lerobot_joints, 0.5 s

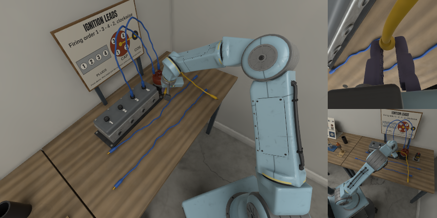R joints 17 43 42 91 -45 45 30, 658 127 162, 28 19 -94, -7 -97 -22, 15. Torso joints 495. Base. Camera 123 258 711, 60 -13 -79, -29 -95 -6
{"j1.pos": 17.0, "j2.pos": 43.0, "j3.pos": 42.3, "j4.pos": 91.4, "j5.pos": -44.6, "j6.pos": 44.6, "j7.pos": 29.6, "grip.pos": 20, "t1.pos": 495.1, "forward.pos": 0.0, "left.pos": 0.0, "turn_left.pos": 0.0}

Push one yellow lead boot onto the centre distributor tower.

{"j1.pos": 17.0, "j2.pos": 47.3, "j3.pos": 39.9, "j4.pos": 83.5, "j5.pos": -53.0, "j6.pos": 33.6, "j7.pos": 21.7, "grip.pos": 1, "t1.pos": 494.5, "forward.pos": 0.1, "left.pos": 0.2, "turn_left.pos": 0.0}
